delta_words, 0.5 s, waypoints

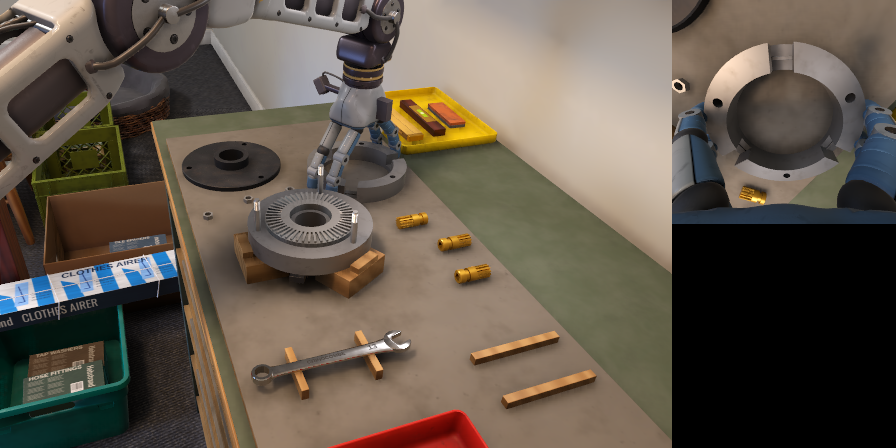R 52 458 835, -1 100 1, 63 0 78, 126, tips 19 -82 141, 18 85 139, -18 86 138, -18 -84 139. Base. Camera 483, 2 56 83, 100 -4 0

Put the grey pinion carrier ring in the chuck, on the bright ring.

R up 7 tipaway 0t500523507i500463510m500462511r500536510
